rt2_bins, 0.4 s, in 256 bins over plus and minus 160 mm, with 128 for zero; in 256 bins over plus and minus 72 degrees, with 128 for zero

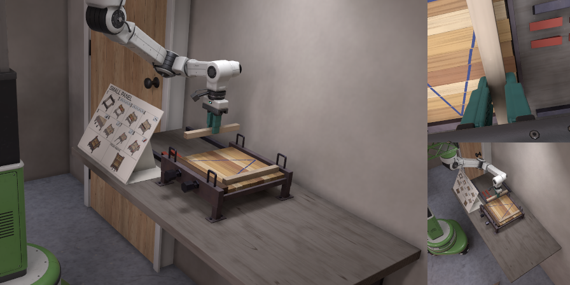R 641 -269 200, 0 1 -100, 1 100 1, 21. Base. Camera -551 -1696 842, 60 72 -35, 78 -62 8

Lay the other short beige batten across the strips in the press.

0 128 126 127 128 128 128 255 128 128 128
